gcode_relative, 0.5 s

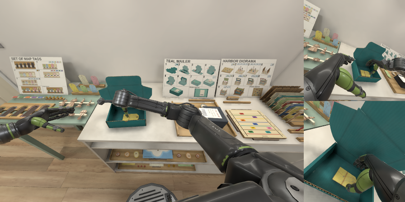R 550 38 918, 1 0 -100, 99 -15 1, 66, tips 15 7 125, 21 88 126, 4 88 125, -12 89 122, -27 92 108. L 450 291 1039, 0 -91 -42, -100 0 0, 96, tips 15 12 123, 21 -106 124, 4 -107 126, -13 -107 122, -28 -103 103. Base. Camera 103 -15 1403, 71 -16 -69, -22 -98 0

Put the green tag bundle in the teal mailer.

T1 G91 G1 X-16.5 Y-79.5 Z45.7 A0.1 B0.1 C8.1 S69.7
T2 G91 G1 X0.1 Y-0.5 Z0.1
